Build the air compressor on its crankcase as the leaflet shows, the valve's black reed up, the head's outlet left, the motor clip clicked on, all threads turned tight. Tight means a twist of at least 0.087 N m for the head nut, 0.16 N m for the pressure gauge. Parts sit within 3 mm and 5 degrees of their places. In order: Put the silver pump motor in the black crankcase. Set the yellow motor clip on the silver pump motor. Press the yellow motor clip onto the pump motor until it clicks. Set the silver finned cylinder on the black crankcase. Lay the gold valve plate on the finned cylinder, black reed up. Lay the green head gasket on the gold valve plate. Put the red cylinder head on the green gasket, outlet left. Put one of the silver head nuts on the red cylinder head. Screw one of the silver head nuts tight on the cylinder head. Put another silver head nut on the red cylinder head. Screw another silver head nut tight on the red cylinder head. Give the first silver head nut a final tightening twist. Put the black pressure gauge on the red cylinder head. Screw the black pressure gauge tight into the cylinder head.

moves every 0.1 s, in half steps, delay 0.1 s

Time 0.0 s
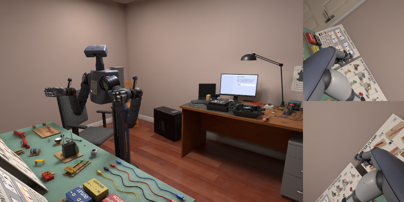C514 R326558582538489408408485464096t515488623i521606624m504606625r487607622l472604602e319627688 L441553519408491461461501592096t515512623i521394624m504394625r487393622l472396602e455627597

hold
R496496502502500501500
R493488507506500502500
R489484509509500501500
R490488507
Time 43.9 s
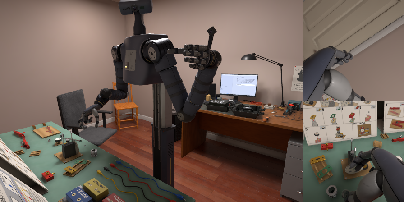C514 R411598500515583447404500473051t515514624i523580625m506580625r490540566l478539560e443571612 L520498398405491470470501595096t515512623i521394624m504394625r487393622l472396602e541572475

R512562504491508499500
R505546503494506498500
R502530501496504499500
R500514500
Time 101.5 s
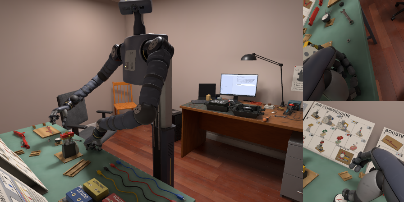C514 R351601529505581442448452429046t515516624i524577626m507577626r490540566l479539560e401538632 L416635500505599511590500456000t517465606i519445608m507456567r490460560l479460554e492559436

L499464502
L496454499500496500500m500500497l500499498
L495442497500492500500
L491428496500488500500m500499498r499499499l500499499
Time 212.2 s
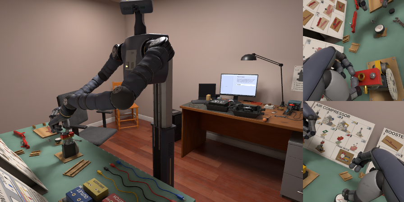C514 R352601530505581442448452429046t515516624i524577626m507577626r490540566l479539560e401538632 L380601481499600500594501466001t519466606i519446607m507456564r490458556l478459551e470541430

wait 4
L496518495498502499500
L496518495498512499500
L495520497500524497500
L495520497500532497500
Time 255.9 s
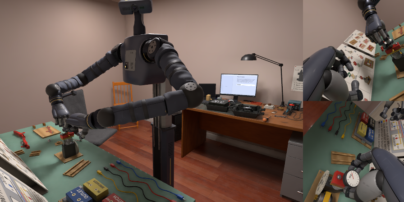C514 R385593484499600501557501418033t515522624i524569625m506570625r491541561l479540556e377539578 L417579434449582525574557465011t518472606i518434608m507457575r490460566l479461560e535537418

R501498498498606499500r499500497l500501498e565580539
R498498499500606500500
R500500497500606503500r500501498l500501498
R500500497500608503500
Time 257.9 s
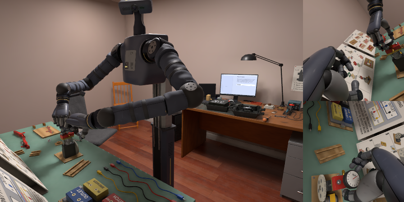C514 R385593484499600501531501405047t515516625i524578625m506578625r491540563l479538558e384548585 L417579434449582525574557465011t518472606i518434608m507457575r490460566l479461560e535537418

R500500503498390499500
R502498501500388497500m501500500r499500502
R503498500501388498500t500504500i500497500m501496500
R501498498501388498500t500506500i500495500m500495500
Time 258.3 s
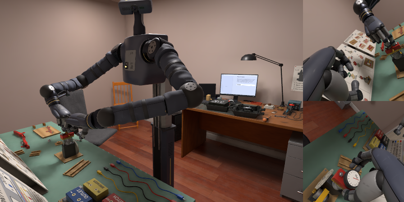C514 R385593484499600499590500457047t515516625i524578625m506577625r490540566l479539559e379542570 L417579434449582525574557464011t518472606i518434608m507457575r490460566l479461560e535537418

R500498500501392498500i500495500m500495500
R499498502501430498500t500505500i500495500m500495500
Rt500500499i500495500m500495500
Ri500495500m500495500
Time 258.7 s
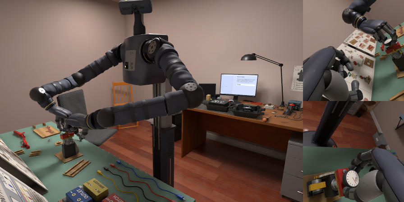C514 R384593484501600499599499516036t515520625i524571625m506571626r490540566l478539559e381536551 L417579433449582525574557465011t518472606i518434608m507457575r490460566l479461560e535537418

Rt500502500i500499500m500499500
Rt500509499i500499499m500498499r500500499
Rt501514498i499497499m500496498r500500497l501501498
R500500500t502515497i499495499m500493497
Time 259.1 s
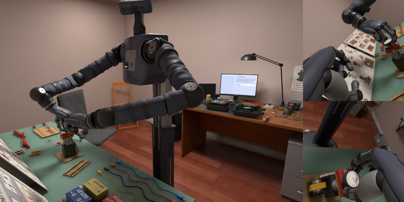C514 R385593484500600500599500517034t515521624i524570625m506570626r490540566l478539559e381536551 L417579434449582525574557465011t518472606i518434608m507457575r490460566l479461560e535537418

R502500501500504500500r500500497l501501497
R502500501499512502500i499494499r500500497e494498513
R502500501499546502500r500500497l500500498
R503500500500584500500r500500497l500500498
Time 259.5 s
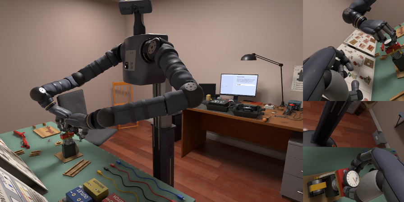C514 R385593484499600500600501509033t515522624i523569625m507570625r490540562l479540556e380536552 L417579434449582525574557465011t518472606i518434608m507457575r490460566l479461560e535537418

R501500498500604500500
R500500500500606500500t501514497r500501497l500501498
R501500498498608499500e504522598
R501500498498608499500
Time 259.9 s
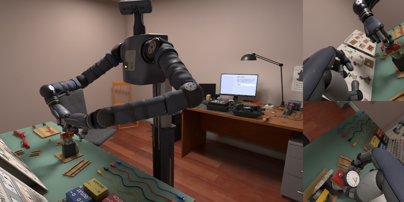C514 R385593484499600501579501438033t515522624i523569625m507570625r490540559l478540553e379542570 L417579434449582525574557465011t518472606i518434608m507457575r490460566l479461560e535537418

R501498498499604502500r500501498l500501498e526536570
R500498497499602502500e555564547
R500500497499604502500
R500500497500608500500r500502499e561560507
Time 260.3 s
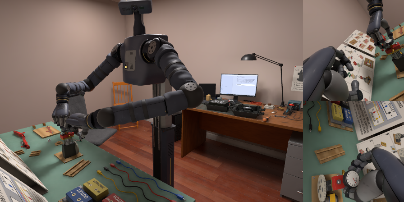C514 R385593484500600501513501401033t515522624i523569625m507570625r490541556l478542551e385550585 L417579434449582525574557464011t518472606i518434608m507457575r490460566l479461560e535537418

R497498498500608500500
R497498498499608502500
R497498498500608503500
R497498498502606501500t501512498i500495499m499494499
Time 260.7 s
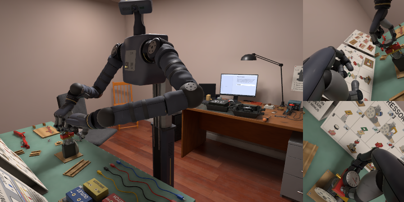C514 R384593484501600500438500421033t515521624i523569625m507570625r490543556l478542551e399562583 L417579434449582525574557465011t518472606i518434608m507457575r490460566l479461560e535537418

R497498498502576501500t501505499i500498499m500498499
R498498499503538502500t500499500i500501500m500501500
R497498500503514502500t501499500i500503500m501502500
Rt501498500i500504500m500503500
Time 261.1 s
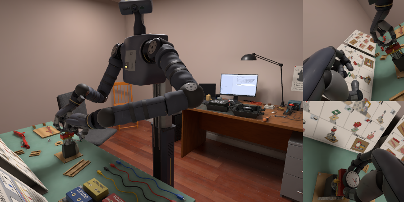C514 R384593483500600500410500457036t514519624i524569625m506571625r490543556l478542551e409569572 L417579434449582525574557465011t518472606i518434608m507457575r490460566l479461560e535537418

R500500500500468500500t501497500i500505500m500505500
R501502498501420498500t500496500i500506500m500506500r500498504l500499503e447472561
R502502501501394498500t500497500
R500500503500388500500t500499500r500498507l501498506
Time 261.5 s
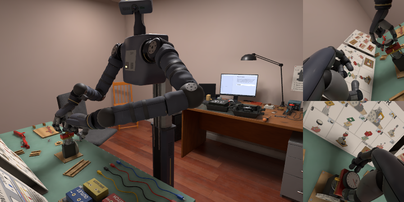C514 R384593483500600501431501427046t515515625i524576625m507577625r490542558l478541553e404566577 L417579434449582525574557465011t518472606i518434608m507457575r490460566l479461560e535537418

R502500504498390499500t500501500
R502500501498392499500r500499504l500500503
R502500501498392499500r500500502l500500502
R502498501500394497500r500500502
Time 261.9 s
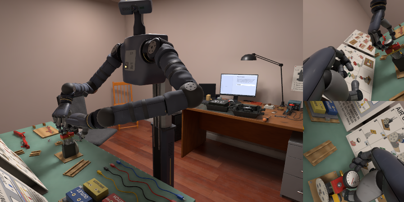C514 R385593484499600501505501400047t515516624i524577625m507578625r490540564l478540558e390554586 L417579434449582525574557465011t518472606i518434608m507457575r490460566l479461560e535537418

R499498502500392497500
R499498502500388497500l501500501
R502500501498388499500
R502500501498388499500t500501500m500499500
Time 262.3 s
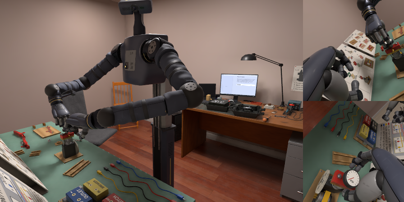C514 R384593484499600500575501434047t515516625i524577625m507578625r490540566l479539559e381545576 L417579434449582525574557464011t518472606i518434608m507457575r490460566l479461560e535537418

R502498501501386498500t500505500i500495500m500495500
R502498501501388498500t500505500
R500498500501418498500t500505500i500495500m500495500
Rt500505500i500496500m500495500
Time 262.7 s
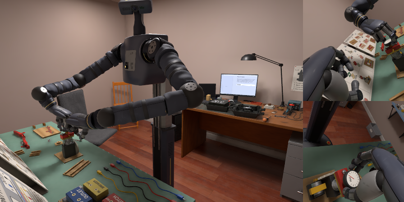C514 R385593484500600499600500508039t515519625i524573625m507573625r490540566l479539559e381539555 L417579434449582525574557465011t518472606i518434608m507457575r490460566l479461560e535537418

Rt500499500i500496500m500495500
R502500504500506500500i500496500m500499500
R500500503500534500500t500506499i500499500m500498499
R500500500502574501500t501513498i500499500m499497499r500500498l500500498
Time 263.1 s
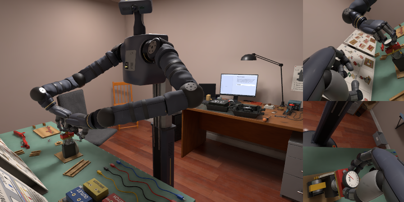C514 R385593484500600499599500511036t515518625i524569625m507570626r490540566l479539559e381537551 L417579434449582525574557465011t518472606i518434608m507457575r490460566l479461560e535537418

R500500500500600500500t501517497i499497499m499494498r500500497
R500500500498606499500t502513497l500500497
R503500500498608499500t502513497i499495499r500500497
R501500498500608500500r500500497l501501498
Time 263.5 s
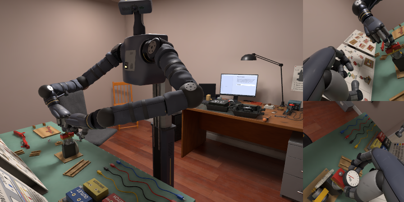C514 R384593484500600500582500443033t514522624i524570625m506570625r490540563l479539557e381544568 L416579434449582525574557465011t518472606i518434608m507457575r490460566l479461560e535537418

R502498497500606500500r500500497l501501498
R502498497499604502500t503512498r500500497l500501498
R501498496499604502500e547548538
R500498497499606502500r500501497l500500498
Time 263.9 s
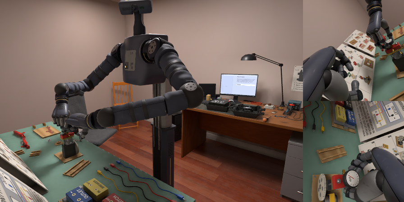C514 R384593484500600501518501402033t515522624i524570625m506570625r490540559l479541554e385550584 L417579434449582525574557465011t518472606i518434608m507457575r490460566l479461560e535537418

R500498497499608502500
R498498496499608502500l500501498
R498498496499608502500t501513497r499501499
R497498498500608503500
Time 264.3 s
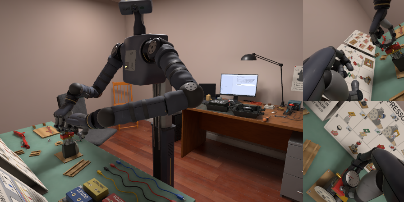C514 R384593484501600500443501418033t515522624i524570625m506570625r491541557l479541552e398562584 L417579434449582525574557464011t518472606i518434608m507457575r490460566l479461560e535537418

R497498498502586501500t501507499i500498499m500497499
R497498498502548501500t501500500i500501500m500501500r501499500l500499501
R498498499502520501500t501499500i500502500m500502500
R498498499502508501500t501498500i500504500m500503500
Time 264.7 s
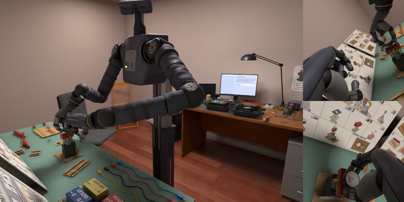C514 R384593484501600500411501455035t514520625i524570625m506570625r490541557l478541552e409569573 L417579434449582525574557465011t518472606i518434608m507457575r490460566l479461560e535537418

R500500500502480501500t501498500i500504500m500504500
R501500498500434500500t500496500i500506500m500506500r500500502l501500501
R503500500500400500500r499499504l501499504
R502500501500388500500t500498500r499500507l500499503
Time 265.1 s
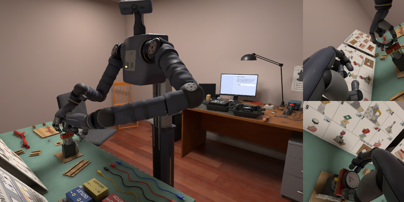C514 R384593483500600501427501432045t515516625i524576625m506576625r491540558l479540553e406568576 L417579434449582525574557465011t518472606i518434608m507457575r490460566l479461560e535537418

R500500503498388499500
R500500503498392499500t500501500l500500502
R502498501498394499500r500500502
R503498500500394497500r500500502
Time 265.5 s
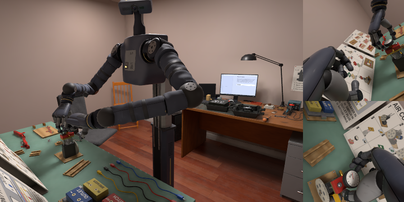C514 R385593484499600501499501400047t515515625i524577625m506577625r490540564l478540557e391556586 L417579434449582525574557465011t518472606i518434608m507457575r490460566l479461560e535537418

R500498500500392497500l500500502
R499498502500390497500
R502498501500388497500
R502498501500388497500l501500501
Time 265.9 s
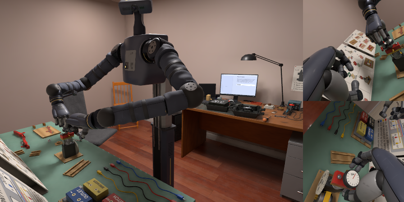C514 R384593484499600501563501422046t515516625i524577625m506577625r490540566l478540559e382547578 L417579434449582525574557465011t518472606i518434608m507457575r490460566l479461560e535537418

R502500501500386497500t500505500i500495500m500495500
R500500500500386500500
R500498500500406500500t500505500i500495500m500495500
R502496501501450498500t500505500i500496500m500495500
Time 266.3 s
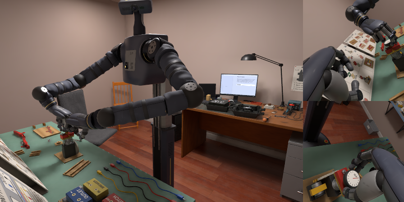C514 R384593484499600499600501494039t515519625i524574625m506574625r490540566l479540559e381540557 L417579434449582525574557465011t518472606i518434608m507457575r490460566l479461560e535537418

R502498501t500500499i500496500m500495500
Ri500496500m500495500
Rt500502500i500501500m500499500
Rt500509499i500499500m500498499r500500499
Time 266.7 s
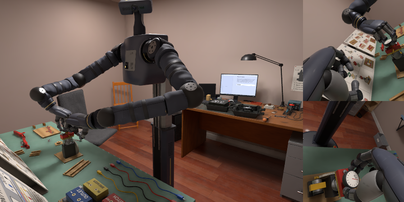C514 R385593484500600499599500516035t515519624i524569625m506569626r490540566l479540559e382537551 L417579434449582525574557464011t518472606i518434608m507457575r490460566l479461560e535537418

Rt501514498i499496499m500496498r500500497l500500497
R499500502500502500500t501515497i499494499m500494498
R502500501500506500500m500493498r500500497
R502500501500524500500i499494499r500500497l501501498
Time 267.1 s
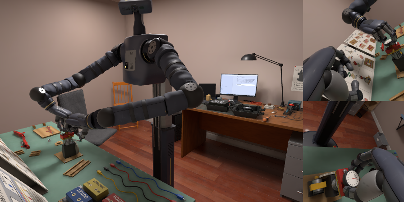C514 R384593484500600500599500515033t515522624i524570625m506570625r490540563l479540557e381537551 L417579434449582525574557465011t518472606i518434608m507457575r490460566l479461560e535537418

R502500501500560500500l501501498
R503500500500592500500r500500497l500501498
R501500498500606500500
R501500498499608502500r500501497l500500498
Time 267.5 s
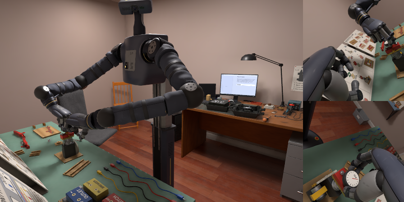C514 R385593484500600500594500466033t515522624i523569625m506570625r490540560l479541554e381542561 L417579434449582525574557465011t518472606i518434608m507457575r490460566l479461560e535537418

R501500498499608502500
R500500497498606499500r500501498l500501498
R500500497498604499500
R500500497499602502500
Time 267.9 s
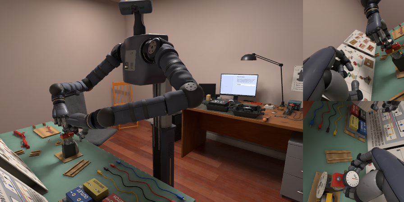C514 R385593484500600501541501409033t515522624i523569625m506570625r490541557l478541552e384549580 L417579434449582525574557465011t518472606i518434608m507457575r490460566l479461560e535537418

R500500497500602500500r499501499l500500499
R500500497500604500500
R497500498500606500500
R497500498502606501500
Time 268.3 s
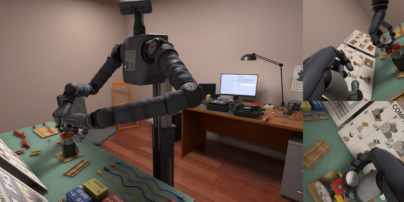C514 R385593484500600500467500406033t515522624i523569625m506570625r490542556l478542551e392556586 L417579434449582525574557464011t518472606i518434608m507457575r490460566l479461560e535537418

R497500498502608501500
R497500498502600501500
R496498499502560501500
R498498499502522501500t506515498r500501499
